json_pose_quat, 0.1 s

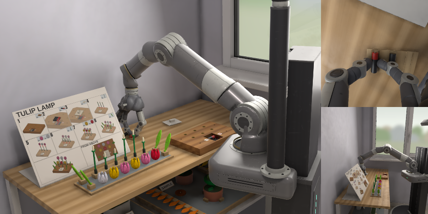R 683 -234 830, -3 12 -99, 100 -7 -4, 9, tips 0 -17 176, 30 125 157, 0 16 178, -30 125 157. Base. Camera -342 1381 1608, 45 -83 -33, -89 -46 -6
{"arm": {"position": [0.683, -0.234, 0.830], "rotation": [0.055, -0.732, -0.678, -0.031], "gripper": 0.009, "thumb": [0.000, -0.017, 0.176], "index": [0.030, 0.125, 0.157], "middle": [0.000, 0.016, 0.178], "ring": [-0.030, 0.125, 0.157]}, "base": [0.000, 0.000, 0.000]}

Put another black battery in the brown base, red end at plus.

{"arm": {"position": [0.682, -0.234, 0.827], "rotation": [0.057, -0.732, -0.678, -0.030], "gripper": 0.000, "thumb": [0.000, -0.014, 0.175], "index": [0.030, 0.124, 0.158], "middle": [0.000, 0.011, 0.176], "ring": [-0.030, 0.124, 0.158]}}
